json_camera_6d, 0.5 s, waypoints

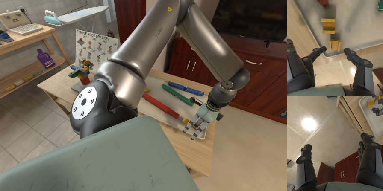R 491 101 317, 0 67 74, -42 -67 61, 126, tips 0 -75 145, 23 74 147, 0 74 147, -23 74 147. L 292 143 597, 0 66 75, 77 -48 42, 47, tips 0 33 145, 23 -103 129, 0 -32 147, -23 -103 129. Base. Head 65 48. Camera 599, 0 -67 -74
{"right": {"position": [0.491, 0.101, 0.317], "rotation": [-0.905, 0.317, -0.282, -0.425, -0.672, 0.607], "gripper": 0.126, "thumb": [0.000, -0.075, 0.145], "index": [0.023, 0.074, 0.147], "middle": [0.000, 0.074, 0.147], "ring": [-0.023, 0.074, 0.147]}, "left": {"position": [0.292, 0.143, 0.597], "rotation": [-0.640, -0.576, 0.508, 0.768, -0.479, 0.424], "gripper": 0.047, "thumb": [0.000, 0.033, 0.145], "index": [0.023, -0.103, 0.129], "middle": [0.000, -0.032, 0.147], "ring": [-0.023, -0.103, 0.129]}, "base": [0.000, 0.000, 0.000], "head": [1.132, 0.838]}

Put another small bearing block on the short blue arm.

{"right": {"position": [0.491, 0.101, 0.317], "rotation": [-0.905, 0.317, -0.283, -0.425, -0.673, 0.606], "gripper": 0.126, "thumb": [0.000, -0.075, 0.145], "index": [0.023, 0.074, 0.147], "middle": [0.000, 0.074, 0.147], "ring": [-0.023, 0.074, 0.147]}, "left": {"position": [0.291, 0.161, 0.618], "rotation": [-0.645, -0.572, 0.506, 0.764, -0.484, 0.427], "gripper": 0.031, "thumb": [0.000, 0.025, 0.145], "index": [0.023, -0.102, 0.130], "middle": [0.000, -0.024, 0.146], "ring": [-0.023, -0.103, 0.129]}, "base": [0.000, 0.000, 0.000], "head": [1.132, 0.838]}
